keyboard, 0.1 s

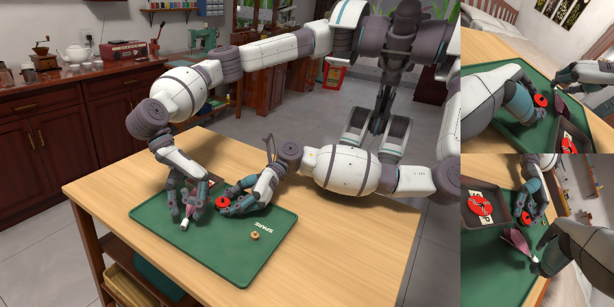R -96 501 570, -8 90 -43, 98 0 -18, 20, tips 21 30 153, 22 86 155, 9 54 92. L 5 529 633, -89 45 -11, -12 1 99, 20, tips 25 -30 153, 23 -84 155, 9 -56 78. Camera 548, 2 50 87, 100 -3 0

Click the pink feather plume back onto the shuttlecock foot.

R> f5 s1 x1 thumb 0 -3 0 index 0 4 0 L> x15
